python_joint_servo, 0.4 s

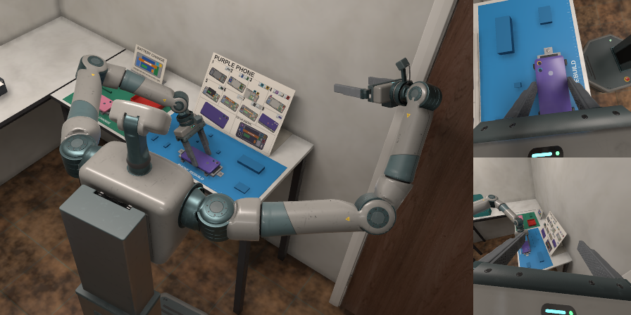R joints 100 66 -47 77 -54 91 -22, 590 -429 594, 44 78 -44, 83 -54 -13, 128. L joints 93 38 -114 105 -76 47 -41, 563 94 34, -7 -42 -90, -99 16 0, 74. Torso joints 732. Base. Camera -727 -650 1537, 64 29 -71, 46 -89 5
right.servo_j([1.746, 1.160, -0.816, 1.340, -0.948, 1.588, -0.382])
right.gripper.move(0.128)
left.servo_j([1.622, 0.661, -1.996, 1.832, -1.326, 0.818, -0.724])
left.gripper.move(0.074)
torso.move(0.732)
base.move(0.000, 0.000, 0.000)

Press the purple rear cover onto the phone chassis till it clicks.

right.servo_j([1.746, 1.153, -0.818, 1.331, -0.951, 1.590, -0.385])
left.servo_j([1.593, 0.651, -2.002, 1.811, -1.340, 0.803, -0.734])
left.gripper.move(0.066)
